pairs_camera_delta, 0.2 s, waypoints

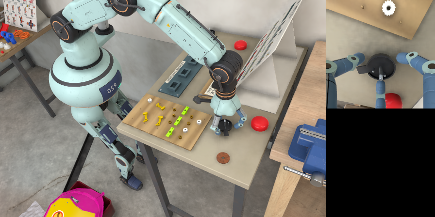R 214 55 913, 15 67 72, 67 -61 43, 62, tips 0 -39 146, 34 20 146, -34 20 146. Base. Camera 744, -16 -67 -72

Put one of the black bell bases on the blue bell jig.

position x=+0 y=+0 z=+0 grip=-9 thumb thumb_x=+0 thumb_y=+4 thumb_z=+0 index index_x=-4 index_y=-3 index_z=+0 middle middle_x=+4 middle_y=-3 middle_z=+0
